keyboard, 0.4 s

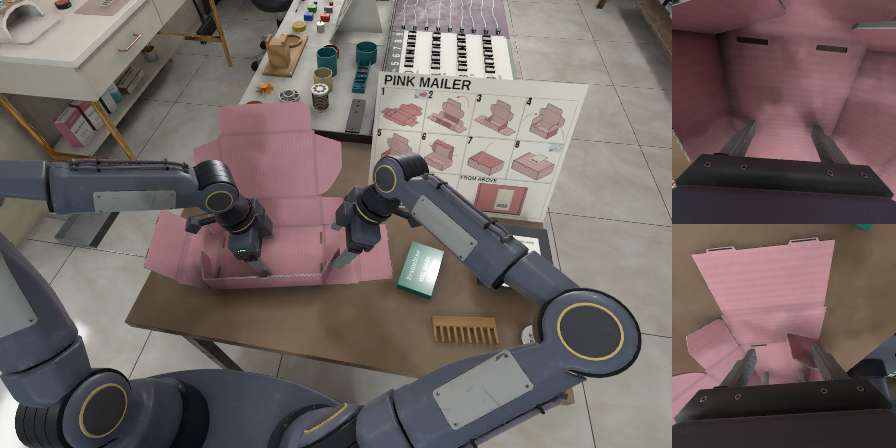R -14 621 382, -47 88 -2, 4 0 -100, 80. L -169 661 388, 20 98 1, -3 0 100, 80. Base. Camera 677, -2 82 57, 100 3 0

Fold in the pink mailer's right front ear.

R> a46 w1
